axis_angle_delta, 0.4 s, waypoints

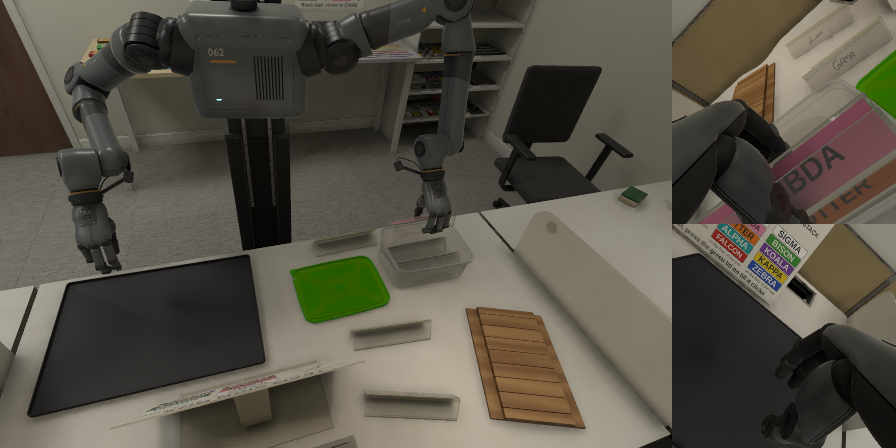R 388 -338 141, 1 1 -100, 99 17 1, 40, tips 16 19 124, 26 75 124, 6 75 125, -13 40 66. L 339 463 131, -1 2 -100, -99 -13 1, 46, tips 17 8 123, 24 -55 122, 6 -54 121, -13 -52 118. Base. Camera 1027 47 814, -72 16 -68, 16 99 7

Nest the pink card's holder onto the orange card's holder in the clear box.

right position: 0.0 0.0 0.0; gripper: 3.9; thumb: 0.0 0.0 0.0; index: -0.1 -0.1 0.0; middle: 0.0 0.0 0.0; ring: 0.0 0.0 0.0
left position: -0.1 0.6 0.0; rotation: -0.85 -0.16 -0.50 0.5; gripper: 3.2; thumb: 0.0 -1.2 0.2; index: 0.0 0.4 -0.2; middle: 0.0 0.3 -0.2; ring: 0.0 0.3 -0.1
base: 0.0 0.0 0.0
